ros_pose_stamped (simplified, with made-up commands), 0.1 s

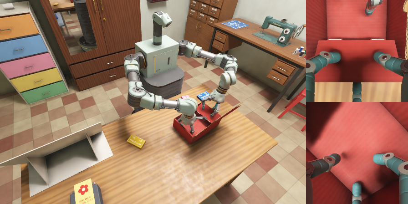R 531 -82 23, -8 25 -97, 27 -93 -26, 66, tips 0 -41 147, 35 20 146, -36 21 146. L 539 81 80, 2 -32 -95, -84 -52 16, 66, tips 0 42 147, 35 -21 147, -36 -21 146. Base. Camera 942 -612 876, -59 37 -71, 53 85 1
right_pose: {position: {x: 0.5312, y: -0.0816, z: 0.0233}, orientation: {x: -0.982, y: -0.140, z: 0.020, w: 0.128}}
right_gripper: {position: 0.0663}
right_thumb: {thumb_x: 0.0000, thumb_y: -0.0412, thumb_z: 0.1466}
right_index: {index_x: 0.0355, index_y: 0.0199, index_z: 0.1463}
right_middle: {middle_x: -0.0360, middle_y: 0.0209, middle_z: 0.1465}
left_pose: {position: {x: 0.5395, y: 0.0807, z: 0.0796}, orientation: {x: 0.868, y: -0.469, z: 0.089, w: 0.139}}
left_gripper: {position: 0.0662}
left_thumb: {thumb_x: 0.0000, thumb_y: 0.0415, thumb_z: 0.1466}
left_index: {index_x: 0.0348, index_y: -0.0209, index_z: 0.1465}
left_middle: {middle_x: -0.0357, middle_y: -0.0205, middle_z: 0.1461}
base: {forward: 0.0000, left: 0.0000, turn_left: 0.000}

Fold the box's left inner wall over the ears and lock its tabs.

right_pose: {position: {x: 0.5300, y: -0.0793, z: 0.0092}, orientation: {x: -0.980, y: -0.140, z: 0.016, w: 0.139}}
right_gripper: {position: 0.0627}
right_thumb: {thumb_x: 0.0000, thumb_y: -0.0410, thumb_z: 0.1466}
right_index: {index_x: 0.0345, index_y: 0.0249, index_z: 0.1473}
right_middle: {middle_x: -0.0301, middle_y: 0.0183, middle_z: 0.1478}
left_pose: {position: {x: 0.5404, y: 0.0743, z: 0.0687}, orientation: {x: 0.877, y: -0.474, z: 0.039, w: 0.061}}
left_thumb: {thumb_x: 0.0000, thumb_y: 0.0412, thumb_z: 0.1458}
left_index: {index_x: 0.0341, index_y: -0.0212, index_z: 0.1470}
left_middle: {middle_x: -0.0358, middle_y: -0.0206, middle_z: 0.1461}
base: {forward: 0.0000, left: -0.0001, turn_left: 0.000}
